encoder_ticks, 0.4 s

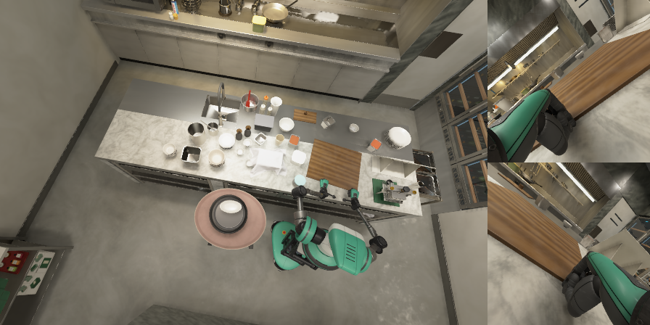R joints 57 40 -80 83 2 -35 77, 634 -152 12, 42 6 -90, 89 13 43, 0, tips 24 44 80, 18 45 123, 6 44 74, -10 40 66, -22 39 60. L joints 81 29 -117 90 7 -63 112, 596 107 12, 43 6 -90, -89 -11 -44, 0, tips 21 -44 80, 18 -41 122, 6 -44 74, -10 -40 66, -22 -38 59. Torso joints 379. Base. Camera -320 632 1925, 35 13 -93, 46 -88 5
2699,2508,1133,2994,2075,1648,2921,0,24,44,80,18,45,123,6,44,74,-10,40,66,-22,39,60,2973,2381,721,3074,2124,1332,3327,0,21,-44,80,18,-41,122,6,-44,74,-10,-40,66,-22,-38,59,379,0,0,2048

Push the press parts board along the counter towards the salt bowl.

2735,2398,1132,2815,2113,1711,2879,0,21,44,80,16,56,126,6,43,74,-10,40,67,-22,39,60,2959,2350,744,2937,2143,1430,3293,0,21,-44,81,15,-55,127,6,-44,74,-10,-40,66,-22,-38,60,379,0,0,2048
